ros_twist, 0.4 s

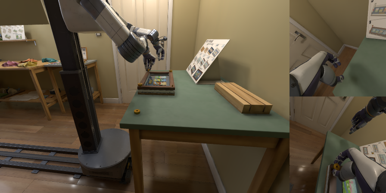R 382 131 869, 0 0 -100, 54 84 0, 17, tips 15 31 124, 24 63 125, 6 64 125, -10 43 56, -22 42 51. L 517 337 914, 0 0 -100, -62 -78 0, 33, tips 15 -23 125, 24 -71 125, 6 -71 125, -10 -41 66, -21 -39 60. Base. Camera 302 -887 1078, 4 92 -40, 100 -6 -3

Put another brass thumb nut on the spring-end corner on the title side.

right_twist: {linear: {x: 0.000, y: 0.000, z: -0.005}, angular: {x: 0.00, y: 0.00, z: 0.00}}
right_gripper: {position: 0.003}
right_thumb: {thumb_x: 0.000, thumb_y: 0.000, thumb_z: 0.000}
right_index: {index_x: 0.000, index_y: 0.000, index_z: 0.000}
right_middle: {middle_x: 0.000, middle_y: 0.000, middle_z: 0.000}
right_ring: {ring_x: 0.000, ring_y: 0.000, ring_z: 0.000}
right_little: {little_x: 0.000, little_y: 0.000, little_z: 0.000}
left_twist: {linear: {x: 0.000, y: 0.000, z: 0.000}, angular: {x: 0.00, y: 0.00, z: 0.00}}
left_gripper: {position: 0.033}
left_thumb: {thumb_x: 0.000, thumb_y: 0.000, thumb_z: 0.000}
left_index: {index_x: 0.000, index_y: 0.000, index_z: 0.000}
left_middle: {middle_x: 0.000, middle_y: 0.000, middle_z: 0.000}
left_ring: {ring_x: 0.000, ring_y: 0.000, ring_z: 0.000}
left_little: {little_x: 0.000, little_y: 0.000, little_z: 0.000}
cmd_vel: {linear: {x: 0.000, y: 0.000}, angular: {z: 0.000}}
